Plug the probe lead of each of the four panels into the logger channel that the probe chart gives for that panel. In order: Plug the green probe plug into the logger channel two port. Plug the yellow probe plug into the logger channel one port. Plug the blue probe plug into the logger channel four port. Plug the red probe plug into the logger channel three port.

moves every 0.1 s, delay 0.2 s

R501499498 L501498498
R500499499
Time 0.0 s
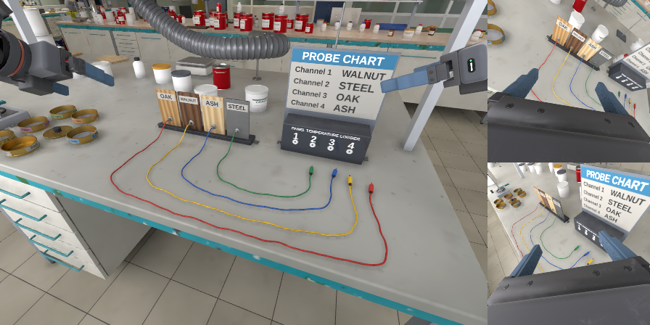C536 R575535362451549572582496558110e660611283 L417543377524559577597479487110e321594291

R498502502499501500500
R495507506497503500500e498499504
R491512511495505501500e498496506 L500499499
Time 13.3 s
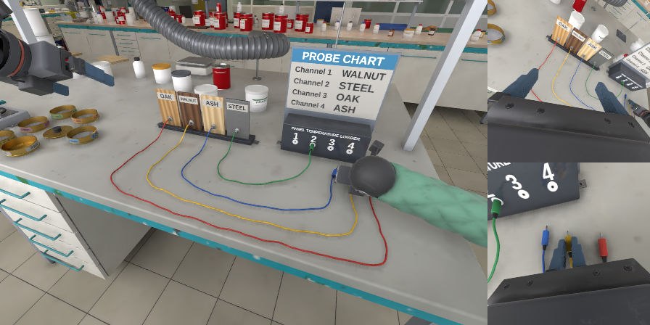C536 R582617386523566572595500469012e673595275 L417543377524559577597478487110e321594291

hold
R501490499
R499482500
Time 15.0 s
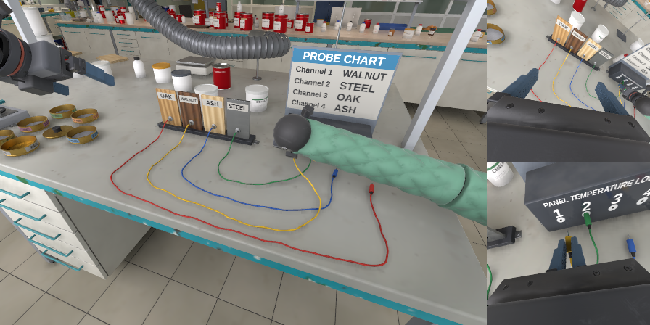C536 R543604410526565571594500466011e642586315 L417543376524559577597478487110e322593290

R503505512
R504502508
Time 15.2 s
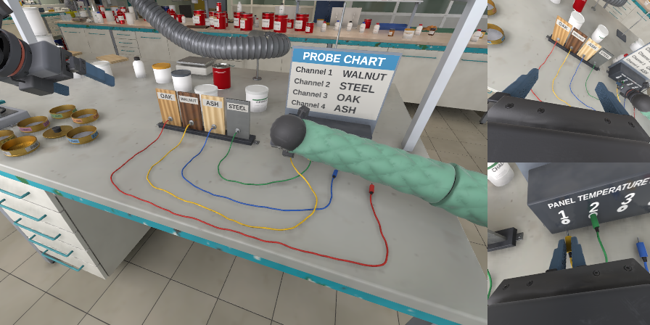C536 R542607415526565572594500466011e639587317 L417543376524559577597479487110e322593290

R503500504
R502499502
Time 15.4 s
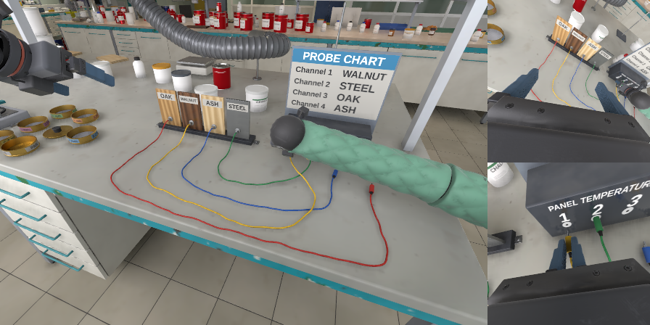C536 R543607417526564572594500466011e638587317 L417543376524559577597479487110e322594290

R501498500
hold
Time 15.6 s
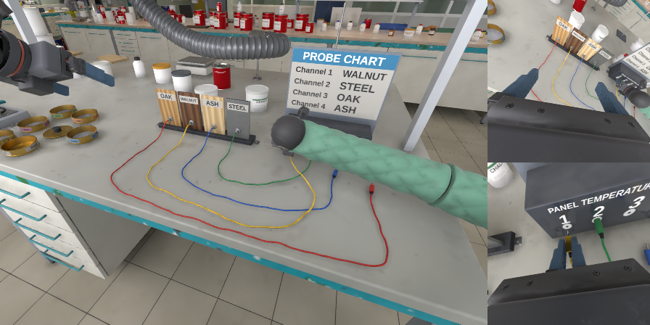C536 R543608418526564572594500466011e638587317 L417543376524559577597479487110e322594290

hold
hold
hold
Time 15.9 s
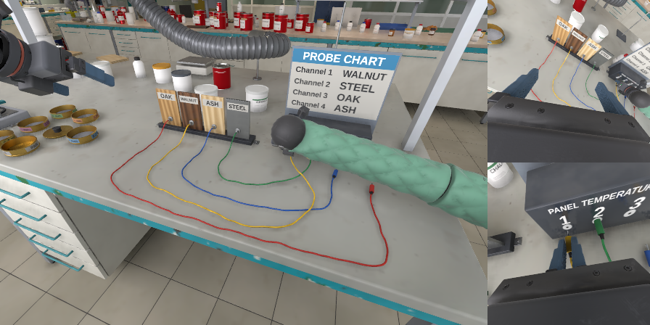C536 R543608418526564572594500466011e638587317 L417543376524559577597478487110e322594290

R502499501500499500500
R503500502499498500500
R503499503
R503498503
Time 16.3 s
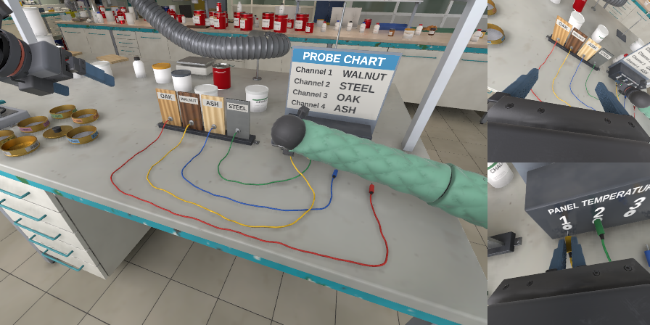C536 R543608418526564572594500466011e638587317 L417543376524559577597478487110e322594290

R502499504
R502499504
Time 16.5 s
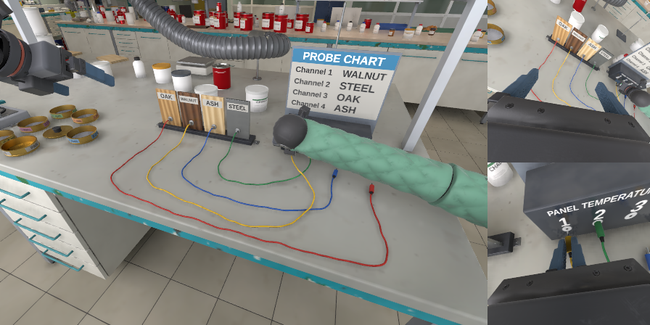C536 R544608419525565572594500467011e639587317 L417543376524559577597479487110e322594290

R502498502
hold
